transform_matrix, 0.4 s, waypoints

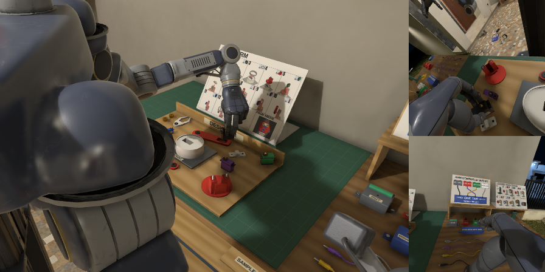R 380 -331 329, 29 53 -79, 95 -3 32, 96, tips 15 -12 123, 21 106 124, 4 106 125, -13 107 122, -28 104 102. L 497 317 128, 0 0 -100, 18 98 0, 16, tips 15 -30 124, 24 -61 125, 6 -61 126, -10 -42 56, -22 -41 51. Base. Camera 79 -440 657, 34 77 -55, 92 -38 3
right matrix: -0.146 0.946 0.290 0.380 0.845 -0.034 0.534 -0.331 0.515 0.323 -0.794 0.329; gripper: 0.096; thumb: 0.015 -0.012 0.123; index: 0.021 0.106 0.124; middle: 0.004 0.106 0.125; ring: -0.013 0.107 0.122; little: -0.028 0.104 0.102
left matrix: -0.983 0.181 0.004 0.497 0.181 0.983 0.004 0.317 -0.003 0.004 -1.000 0.128; gripper: 0.016; thumb: 0.015 -0.030 0.124; index: 0.024 -0.061 0.125; middle: 0.006 -0.061 0.126; ring: -0.010 -0.042 0.056; little: -0.022 -0.041 0.051
base: 0.000 0.000 0.000

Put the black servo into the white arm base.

right matrix: -0.145 0.946 0.290 0.380 0.845 -0.034 0.534 -0.331 0.514 0.322 -0.795 0.329
left matrix: -0.985 0.173 -0.002 0.497 0.173 0.985 -0.001 0.317 0.002 -0.001 -1.000 0.129; gripper: 0.001; thumb: 0.016 -0.041 0.121; index: 0.023 -0.055 0.124; middle: 0.006 -0.055 0.123; ring: -0.011 -0.042 0.056; little: -0.021 -0.041 0.051
base: 0.006 -0.022 0.226
